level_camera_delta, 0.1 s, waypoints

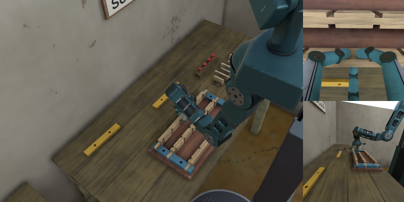R 77 1192 887, -7 100 4, -93 -5 -37, 20, tips 0 -16 150, 13 7 150, -21 12 153. Base. Camera 1260, -6 77 64, 100 7 0

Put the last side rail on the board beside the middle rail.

R500513499500500500486t500504498i493496496m517490492 B500500500
